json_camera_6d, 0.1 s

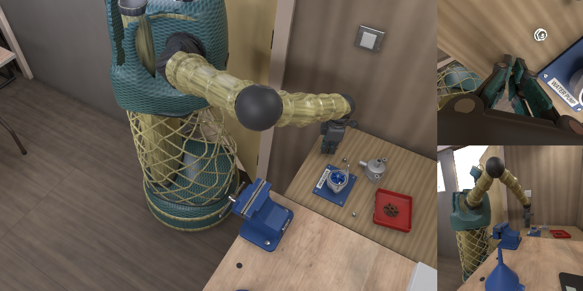R 419 12 1508, 1 63 77, -10 77 -63, 7. Base. Camera 1199, 0 -64 -77
{"arm": {"position": [0.419, 0.012, 1.508], "rotation": [0.995, 0.069, -0.071, -0.098, 0.771, -0.629], "gripper": 0.007}, "base": [0.000, 0.000, 0.000]}

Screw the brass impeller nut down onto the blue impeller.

{"arm": {"position": [0.419, 0.010, 1.466], "rotation": [0.999, 0.029, -0.038, -0.046, 0.774, -0.631], "gripper": 0.000}, "base": [0.000, 0.000, 0.000]}
